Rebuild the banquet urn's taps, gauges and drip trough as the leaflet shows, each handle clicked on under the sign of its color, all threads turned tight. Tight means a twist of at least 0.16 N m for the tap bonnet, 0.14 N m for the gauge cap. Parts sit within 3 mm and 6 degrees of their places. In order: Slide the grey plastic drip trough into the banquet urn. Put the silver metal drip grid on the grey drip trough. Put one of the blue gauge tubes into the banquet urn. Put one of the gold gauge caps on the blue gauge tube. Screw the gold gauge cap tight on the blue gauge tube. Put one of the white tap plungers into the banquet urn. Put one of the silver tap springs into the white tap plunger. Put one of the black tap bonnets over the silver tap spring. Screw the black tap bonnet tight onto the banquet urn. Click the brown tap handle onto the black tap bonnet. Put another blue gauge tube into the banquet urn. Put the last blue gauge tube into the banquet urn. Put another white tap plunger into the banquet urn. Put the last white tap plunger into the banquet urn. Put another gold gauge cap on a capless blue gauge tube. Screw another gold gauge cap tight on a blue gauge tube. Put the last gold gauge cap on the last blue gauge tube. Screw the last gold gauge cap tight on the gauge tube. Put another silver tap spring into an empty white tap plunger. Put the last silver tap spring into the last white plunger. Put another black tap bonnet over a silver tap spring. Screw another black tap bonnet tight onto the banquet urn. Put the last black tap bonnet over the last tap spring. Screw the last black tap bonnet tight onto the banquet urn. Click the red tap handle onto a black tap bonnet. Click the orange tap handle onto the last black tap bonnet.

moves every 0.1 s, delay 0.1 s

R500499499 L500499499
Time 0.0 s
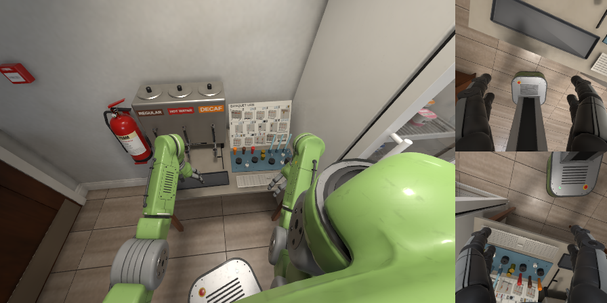C551 R561658334500600500410500456126t518426647i518574647m482574647r482426647e538623266 L450658333500600500590500544126t518574647i518426647m482426647r482574647e449611257 E474550

R500503500499500500500 L495502499501501501500
R501508503497500501500 L487506499502504502500
R500519500494500502500e503499509 L477512499504507504500
R498531494490500504500e502497506 L470516500506509505500
R495541486487499504500 L462520500507511507500
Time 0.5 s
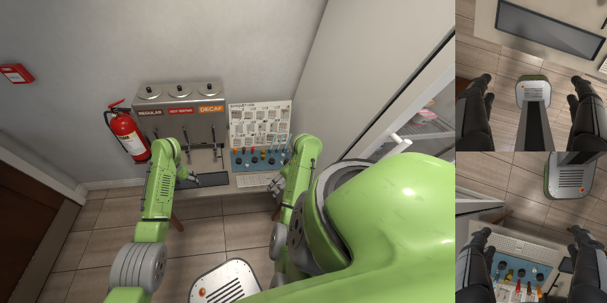C551 R561667334497600491410493456126t518426647i518574647m482574647r482426647e539623269 L442663333495600505593503536126t518574647i518426647m482426647r482574647e447614254 E474550

R493545481485496504500 L457521500508513509500
R493542480487491502500 L455522499509514510500
R495536483490486500500 L455521498510514511500
R496531486492483499500 L456519496510514511500
R496529489494482499500 L458516495509513512500
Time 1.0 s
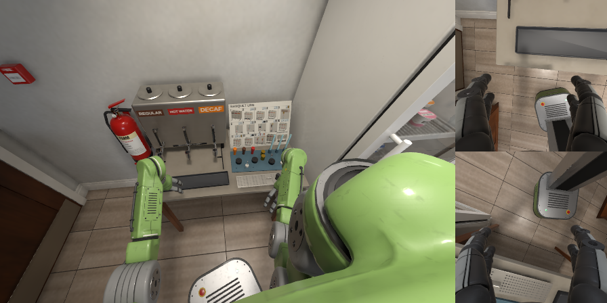C551 R559688325499595468420480444126t518426647i518574647m482574647r482426647e539628271 L419674333482596522598516513126t518574647i518426647m482426647r482574647e443623243 E474550

R496528490495481499500 L460513495510513513500
R497527491496481499500 L463510494510512513500
R496527492497481499500 L466506494510511513500
R495527494497481499500 L467503494510511514500
R496527494498480500500 L470500494509510515500
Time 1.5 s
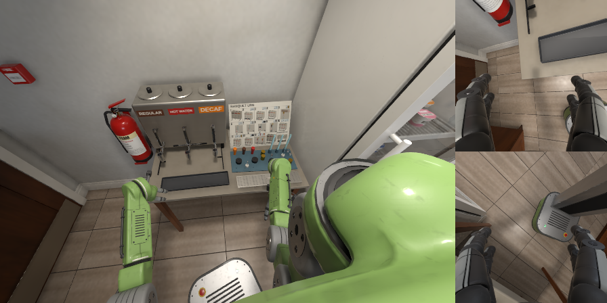C551 R558701321511592462440476424126t518426647i518574647m482574647r482426647e538632270 L401679332469586541594534498126t518574647i518426647m482426647r482574647e443628234 E474550

R496527494498480500500 L472497495509509516500
R494527494499481500500 L475493496510509516500
R493527495499481501500 L477489497510509516500
R492528496500480502500 L480485499510508516500
R492528496500480502500 L483483501509507516500
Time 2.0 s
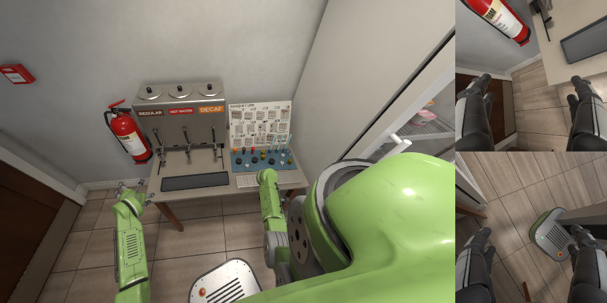C551 R555717319525590465474471408126t518426647i518574647m482574647r482426647e537637268 L386674331455565561578562491126t518574647i518426647m482426647r482574647e446633222 E474550

R491529495501481502500 L486479504509506516500
R490529495501481503500 L489475507510506516500
R488529493501481503500 L492472510510507516500
R487530493501481503500 L496470512510507516500
R487530492502481504500 L499468513510507517500
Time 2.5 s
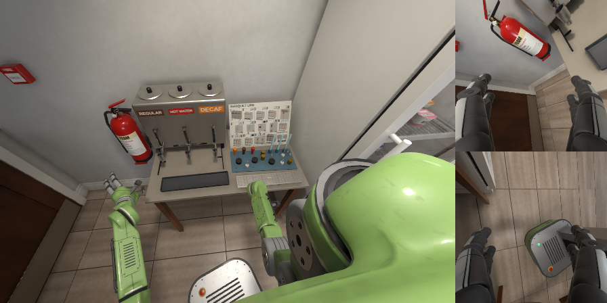C551 R550731317531591474505471405126t518426647i518574647m482574647r482426647e536640265 L381662335449543574558581493126t518574647i518426647m482426647r482574647e447634219 E474550

R487530492502481505500 L501468512510507516500
R486530489502481505500 L503467511510507516500
R484530487502481506500 L505467510509507516500
R483530486503481507500 L507467509509507516500
R483530485503481507500 L508468508509507516500
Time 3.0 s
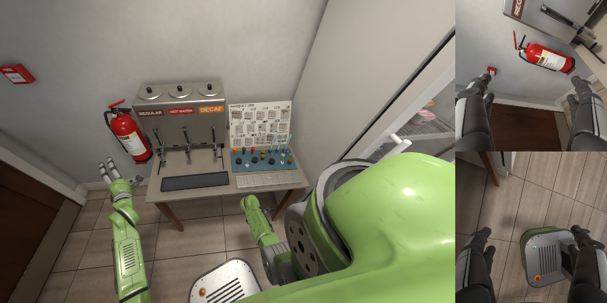C551 R542748313530594486540474412126t518426647i518574647m482574647r482426647e537642261 L382645342450515585532595502126t518574647i518426647m482426647r482574647e447635219 E474550

R483529483503481507500 L511469506509507516500
R483529480503482507500 L513470505509507517500
R485527478503483508500 L515471504508508517500
R486525478503484508500e503502491 L517472503508508517500e499483501
R489521480502487507500e503501494 L521474502507508517500e500502500
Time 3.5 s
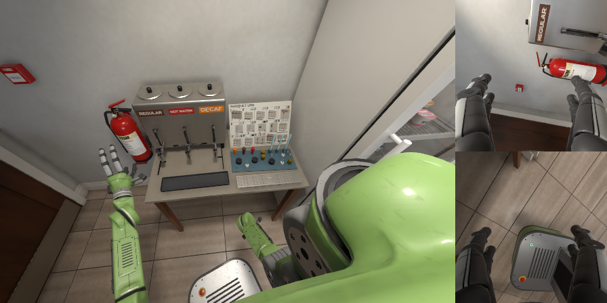C551 R532764303521598500571485431126t518426647i518574647m482574647r482426647e539644256 L389627346462486592501599515126t518574647i518426647m482426647r482574647e447627220 E474550

R491516484502490505500e502500497 L521476502507507517500e500512500
R493511489501492504500 L522484503503508516500e500505501
R496507493501495503500 L524496505498509515500e499496501
R498503497e500500500 L524511507492510512500e499486502
Re501502497 L522523508488510507500
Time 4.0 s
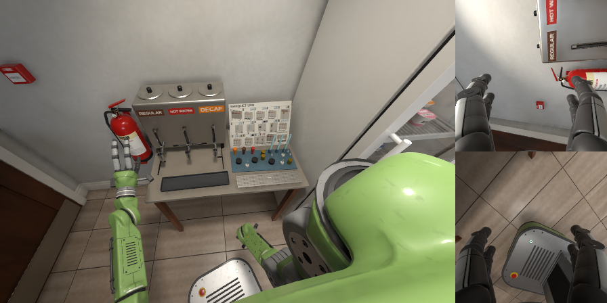C551 R529770298515599504580491440126t518426647i518574647m482574647r482426647e539645256 L402622349481478596477596517126t518574647i518426647m482426647r482574647e447627220 E474550

R500500499 L517532506484509505500
L512535503482506504500
L508536501481504505500
L506535499481503507500e499485503
Re500501500 L504533496482503508500e499489502
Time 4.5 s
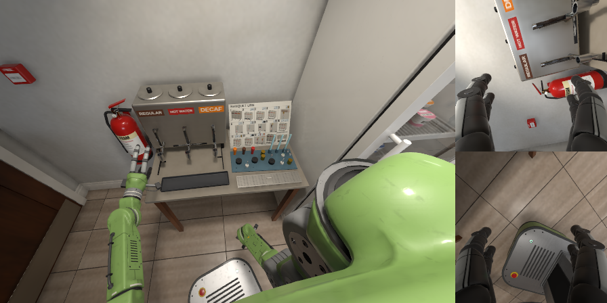C551 R529770298514599504580491440126t518426647i518574647m482574647r482426647e539645255 L408639351492505600470595493126t518574647i518426647m482426647r482574647e446619221 E474550

Re500502499 L504533494483503509500e499490502
L504533492483504509500e499491502
Re500500500 L503532490482504509500e499492502
L501532488482503509500e499494502
Re500501500 L499532486482503509500e499495501
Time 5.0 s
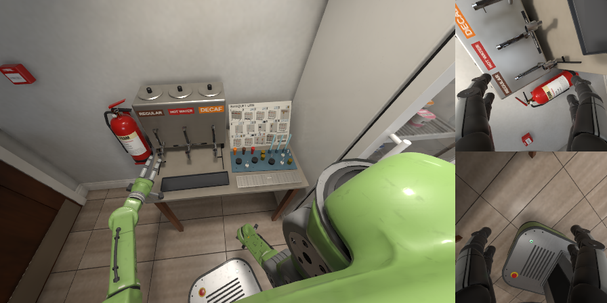C551 R529770298514599504579491440126t518426647i518574647m482574647r482426647e540645255 L410657347495534594455583467126t518574647i518426647m482426647r482574647e446615222 E474550

L497530484482503509500e500498501
L495530481482502508500e500501500
L494527481483501508500e500502500
Re499499502 L493525480483501508500e500504499
L493520482486501507500e500507499
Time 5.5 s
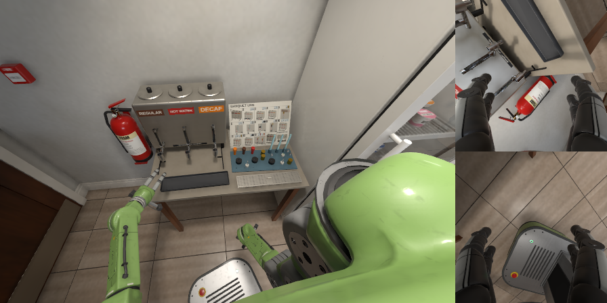C551 R529770298514599504579491440126t518426647i518574647m482574647r482426647e540645255 L407673338491560579442562447126t518574647i518426647m482426647r482574647e446614222 E474550

L493515485489500506500e501507499
Re499500501 L495511488491500504500e500506499
L497506492494500503500e500506500
L498503496497500502500
hold
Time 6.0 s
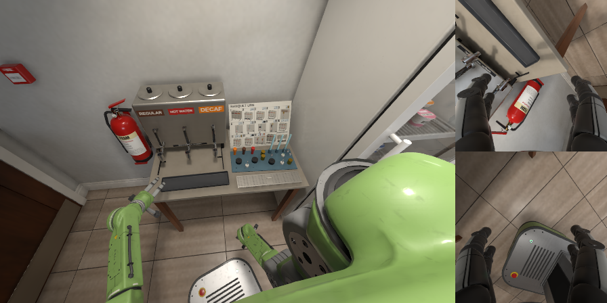C551 R529770298514599504579491440126t518426647i518574647m482574647r482426647e540645255 L404680332486571569438548438126t518574647i518426647m482426647r482574647e446618221 E474550

hold
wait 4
L501499498
hold
hold
hold
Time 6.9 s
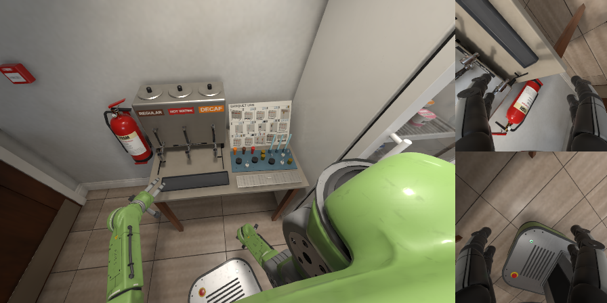C551 R529770298514599504579491440126t518426647i518574647m482574647r482426647e540645255 L404680331486572568437547438126t518574647i518426647m482426647r482574647e446618221 E474550

L499499500498501498500
L499498499496503495500
L498497499495505493500e494501510
Re499499501 L498498498493506491500
L498496498491508489500e487502519
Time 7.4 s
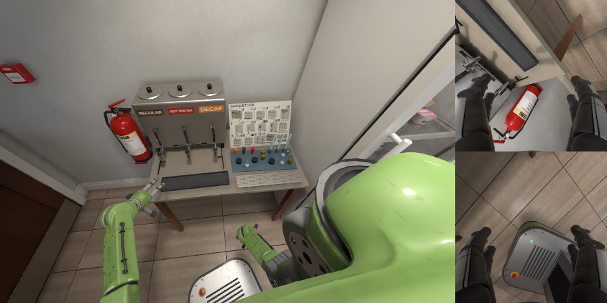C551 R529769298514599504579491440126t518426647i518574647m482574647r482426647e540645255 L404679331494576565438548438126t518574647i518426647m482426647r482574647e445617223 E474550

Re498498502 L497494498490509487500e482500523
L497494496487508488500
L496491495485506490500
L497490492484501495500e488490519
L498485489486496502500e497495509
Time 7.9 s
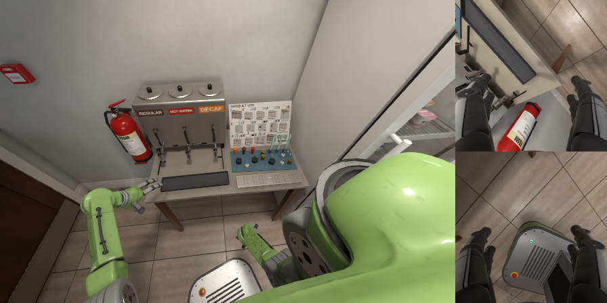C551 R529770298515599504579491440126t518426647i518574647m482574647r482426647e540645255 L403677329517587547440547435126t518574647i518426647m482426647r482574647e436615235 E474550

L499484487488491508500e507500499
Re499499501 L500484486490488512500t500497500i500503500m500503500r500497500e511502494
L500482484490487512500t500492500i500509500m500509500r500492500e510503494
L499478482490487511500t500488500i500512500m500512500r500488500e508501496
L498475477489487509500t500489500i500511500m500511500r500489500e506500498
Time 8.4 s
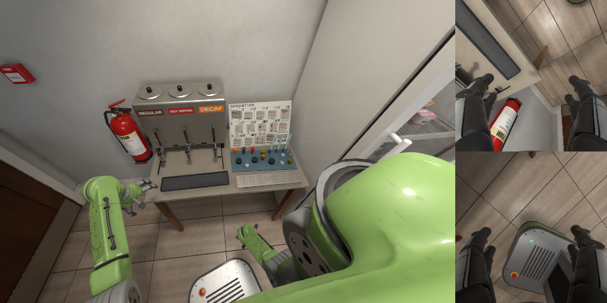C551 R529769298514599504579491440126t518426647i518574647m482574647r482426647e539644255 L401668321496595530448524418120t518568647i518432647m482432647r482568647e439615235 E474550

Re499498502 L498471473488488507500t500492500i500511500m500511500r500489500e504499499
L499473474489490504500t500494500i500511500m500511500r500489500e501497502
L499476478490492502500t500495500i500511500m500511500r500489500e500495504
L500483483492494501500t500495500i500511500m500511500r500489500e499495505
L500487489494496500500t500493500i500511500m500511500r500489500e498496504
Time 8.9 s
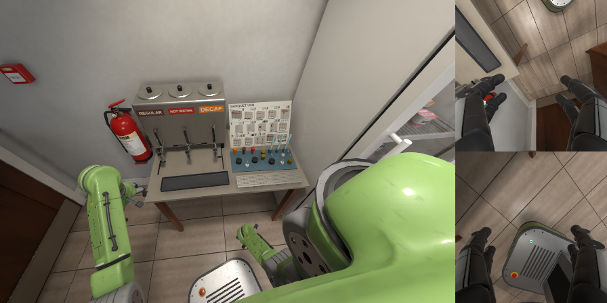C551 R529770298514599504579491440126t518426647i518574647m482574647r482426647e539644256 L400656309484598510463504407090t518555647i518450647m482450647r482551647e441614234 E474550

L500494494t500492500i500511500m500511500r500489500e499497503
Lt500491500i500511500m500511500r500488500e499498502
Lt500491500i500512500m500512500r500488500
Lt500491500i500512500m500512500r500488500
Lt500491500i500512500m500512500r500488500
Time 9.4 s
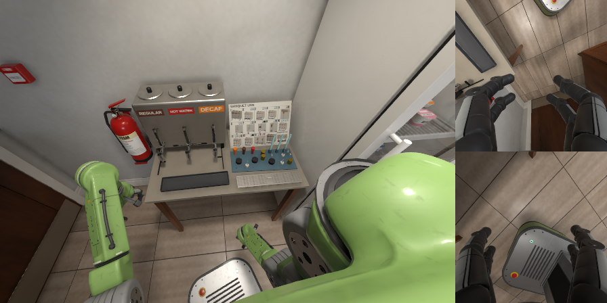C551 R529770298514599504579491440126t518426647i518574647m482574647r482426647e539644256 L400654307484598506465500406060t518543647i518466647m482466647r482534647e440613235 E474550

Lt500488500i500506500m500506500r500494500 B500499500
Lt500488500i500506500m500506500r500494500 B501494500
Lt500488500 B503484499
Lt500495498i500511497m500511497r500489497 B505473498
Lt500499500i500501500m500501500r500499500 B507464497
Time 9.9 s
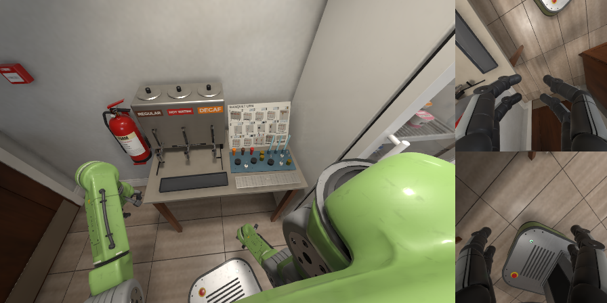C550 R531769299515599505579491440126t518426647i518574647m482574647r482426647e540644256 L401654308484599506465501406032t518525647i518477647m482477647r482523647e441613236 E474550

Lt500498500 B508456496
Lr500504501 B510448496
B511443496
Li500499500m500499500 B511439496
B511436495
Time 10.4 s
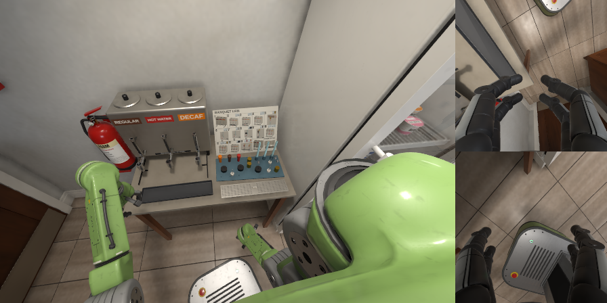C551 R529770298514599504579491440126t518426647i518574647m482574647r482426647e537644254 L401654307484599506465500406029t518523647i518478647m482478647r482523647e438613233 E474550

B512435495
B512437495
B511440495
B510445496
B509451496
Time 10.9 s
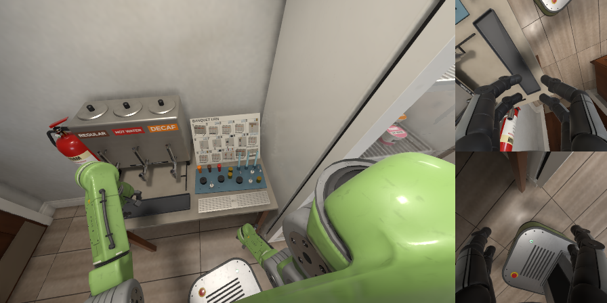C551 R528770297514599504580491440126t518426647i518574647m482574647r482426647e536644253 L400654307484598506465500406029t518523647i518477647m482477647r482523647e437613232 E474550

B508458497
B506467498
B504476498
B502486499
hold
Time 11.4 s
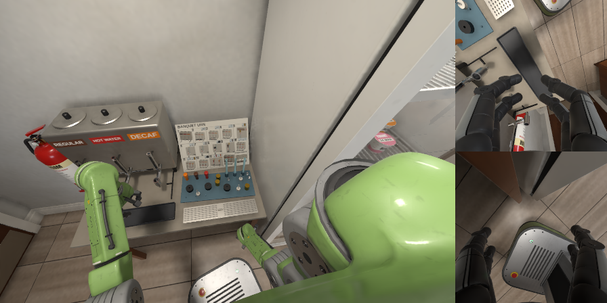C551 R528770297514599504580491440126t518426647i518574647m482574647r482426647e538644254 L400654306484598506465500406029t518523647i518477647m482477647r482523647e438613233 E474550

hold
hold
hold
hold
hold
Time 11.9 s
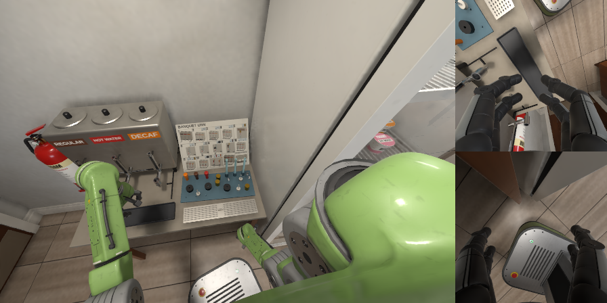C551 R530770298515599504579491440126t518426647i518574647m482574647r482426647e540644256 L401654307484599506465500406029t518523647i518477647m482477647r482523647e441613236 E474550

hold
hold
hold
hold
R500503499e500504500 L500503499e500504500
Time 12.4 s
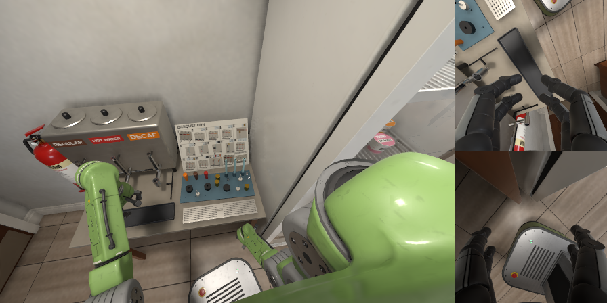C551 R529770298514599504579491440126t518426647i518574647m482574647r482426647e539644256 L400654307484598506465500406029t518523647i518477647m482477647r482523647e440613235 E474550

R500510500e500511500 L501510499e500511500
R500519500e500518501 L501518499e500518500
R501525499e498523503 L501524499e500523500
R501528499e498524505 L500528499e500525499
R500525500e499524503 L500526499e500525500
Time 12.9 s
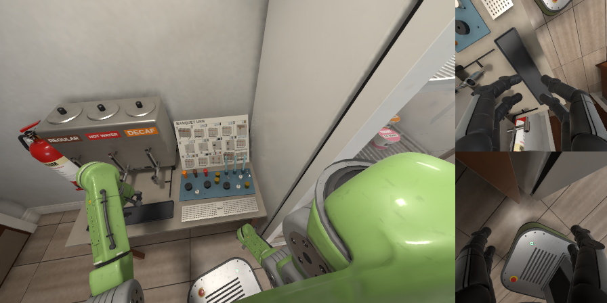C551 R529771297515599504579491440126t518426647i518574647m482574647r482426647e539643257 L400655307484599506465500406029t518523647i518477647m482477647r482523647e440612235 E474550

R500523500e500523500 L500523499e500523500
R500523499e500523499 L500522499e500523500
R500523499e500524500 L501523499e500524500
R500521500e501523498 L501521499e500523500
R500517500e503522494 L500516500e500520501
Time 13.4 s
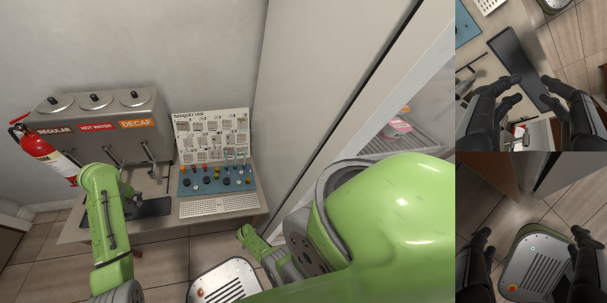C551 R529771298515599504579491440126t518426647i518574647m482574647r482426647e538643258 L400656307484599506465500406029t518523647i518477647m482477647r482523647e440613235 E474550

R500510500e503515494 L500509499e499513501
hold
hold
hold
hold
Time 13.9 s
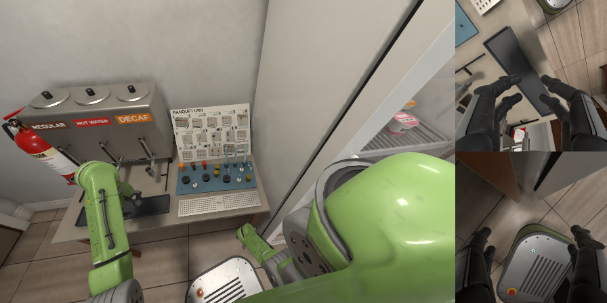C551 R529770298514599504580491440126t518426647i518574647m482574647r482426647e539644256 L400654307484599506465500406029t518523647i518477647m482477647r482523647e440613235 E474550

L500501500i500501500m500501500r500499500
L500504500500497499500t500497499i500504499m500504499r500496499
L500509499500494498500t500494498i500509497m500509497r500491497
L500514500500491497500t500498499i500503499m500503499r500498499
L499518500500488496500t500501501i500498501m500498501r500502501
L498522501500485495500e496506506
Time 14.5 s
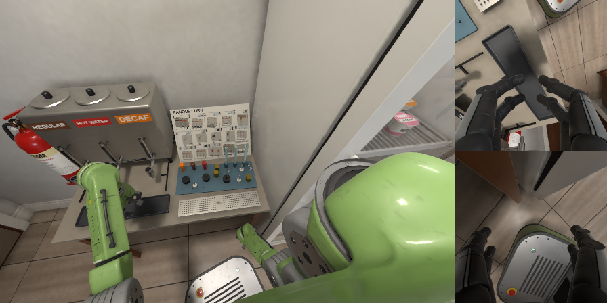C551 R529770298514599504579491440126t518426647i518574647m482574647r482426647e539644256 L400657307486599505473501404019t518519645i518483645m482483645r482517645e440613236 E474550

L498526501499483495500e495507506
L498528501499482494500e495506506
R500499500 L499527501500482494500e495504505
L499527500500483494500e495505504
Re499498503 L499525500500485495500e496507503
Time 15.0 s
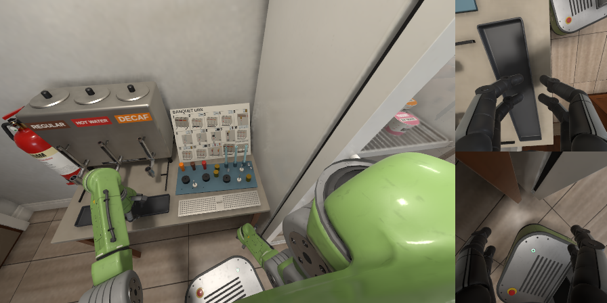C551 R529769298514599504579491440126t518426647i518574647m482574647r482426647e540644255 L400670308495600500503500400026t518521647i518479647m482479647r482521646e437615239 E474550

L499526500500491497500e498508502
L500526500
L500522499
L500513499501500501500
L501506499
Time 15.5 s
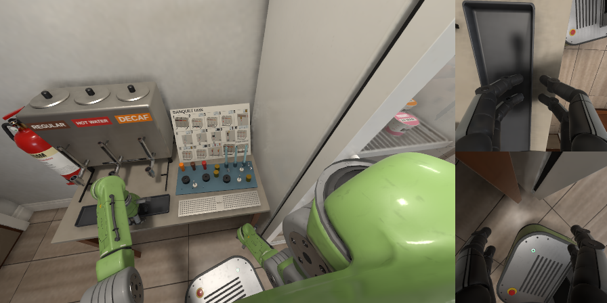C551 R529769298514599504579491440126t518426647i518574647m482574647r482426647e540644255 L399684308500600499517499401026t518521647i518479647m482479647r482521647e436619240 E474550

hold
hold
Lt500497500i500503500m500503500r500497500
Lt500495500i500505500m500505500r500495500
Lt500495500i500505500m500505500
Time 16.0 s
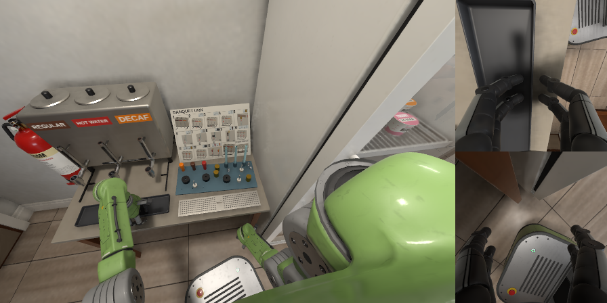C551 R529769298514599504579491440126t518426647i518574647m482574647r482426647e539644256 L399685308500600500517500401023t518519647i518480647m482480647r482520647e436620240 E474550

Lt500495500i500505500m500505500r500495500
Lt500495500i500505500m500505500r500495500
Lt500495500i500505500m500505500r500495500
Lt500495500i500505500m500505500r500495500
Lt500495500i500505500m500505500r500495500
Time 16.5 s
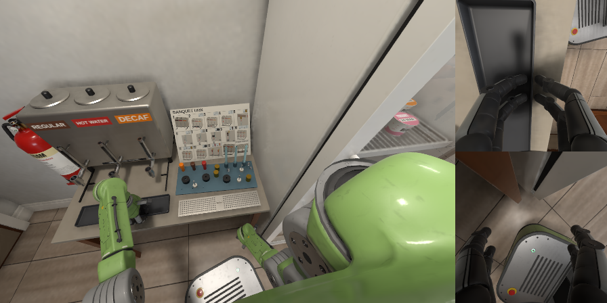C551 R529769298514599504579491440126t518426647i518574647m482574647r482426647e539644256 L399685308500600500517500401008t518511647i518487647m482487647r482512647e436620240 E474550

Lt500495500i500505500m500505500r500495500
Lt500500499i500505500m500505500r500495500
Lt500501500i500505500m500505500r500499500
Lt500492497i500508496m500508496r500491496
L500501499t500481490i500523486m500523486r500475485
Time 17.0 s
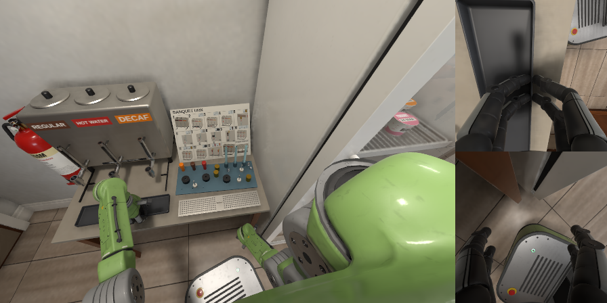C551 R529769298514599504579491440126t518426647i518574647m482574647r482426647e539644256 L399685308500600500517500401001t518510647i518492647m482492647r482509647e436620240 E474550

Lt500472483i500535474m500535474r500462473
Lt500471481i500537472m500537472r500461471
Lt500472482r500462472
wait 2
L491499499500497500500
L483499500500495500500
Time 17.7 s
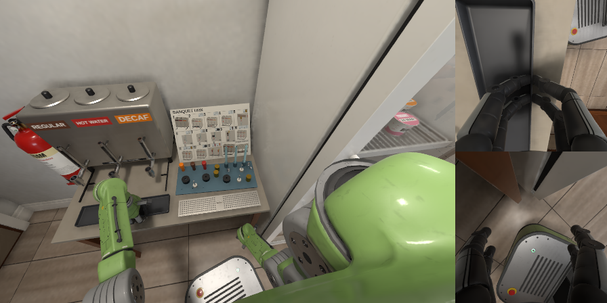C551 R529769298514599504579491440126t518426647i518574647m482574647r482426647e539644256 L399686308500600500517500401000t518506646i518494645m482494645r482506646e436620240 E474550

L481499503500495500500
L485499506500496500500
L491499510
L496499514
L501499514
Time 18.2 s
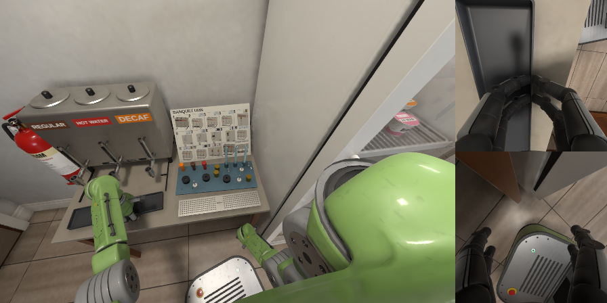C551 R529769298514599504579491440126t518426647i518574647m482574647r482426647e540644256 L392686310500600499523499403000t518506646i518494645m482494645r482507646e432619245 E474550

L503499513
L503499511501501501500
L501499509501502501500
L499499507500503500500
L497499508500503500500i500536474m500536474r500463473
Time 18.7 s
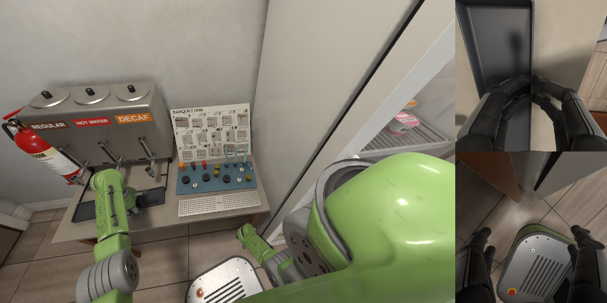C551 R529769297514599504579491440126t518426647i518574647m482574647r482426647e540644255 L392686317500600500522500403000t518506646i518494645m482494645r482507646e430618250 E474550

L496499512
L496499516501502500500
L495499521501502500500
L494499525500502500500
L494499526500502501500
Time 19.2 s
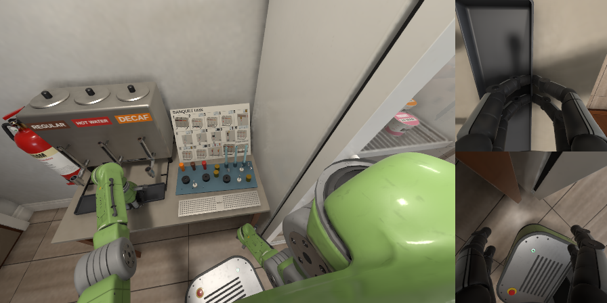C551 R529769298514599504579491440126t518426647i518574647m482574647r482426647e539644255 L389686326500600500518500402000t518506646i518494645m482494645r482507646e425614260 E474550

L495499524501502501500
L496499518
L497499512
L498499509
L498499507
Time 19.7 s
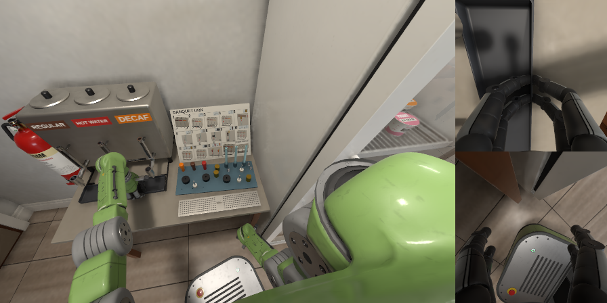C551 R529769297514599504579491440126t518426647i518574647m482574647r482426647e540644255 L387686335500600500516500401000t519506646i518494645m482494645r482507646e422610267 E474550

L499499504
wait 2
Lt500478487i500529482m500529482r500470482
Lt500492496i500511495m500511495r500489495
Lt500501500i500499500m500499500r500501500
Lt500501500
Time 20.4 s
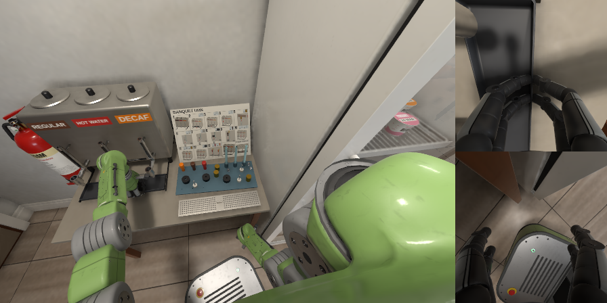C551 R529769298514599504579491440126t518426647i518574647m482574647r482426647e539644256 L387686337500600500516500401000t518508646i518494646m482494646r482508646e421609270 E474550

L500500501500500500500t500501500i500498500m500498500r500501500
Lt500501499i500498500m500498500r500501499
L501500500t500504499i500494500m500494500r500504499
Lt500509500i500489501m500489501r500509500
Lt500510500i500488501m500488501r500510500
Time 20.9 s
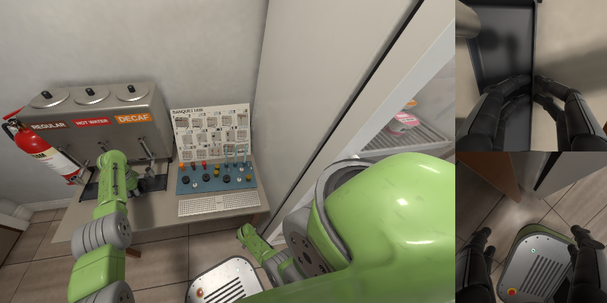C551 R529769297514599504579491440126t518426647i518574647m482574647r482426647e540644255 L387686338500600500516500401006t518513646i518490645m482490645r482512646e421609270 E474550

Lt500505500i500488501m500489501r500506500
L500498499t500501500i500491501m500491501r500502500
L500491499i500493501m500493501
L501483497i500499501m500499501
L502478487i500503500m500503500
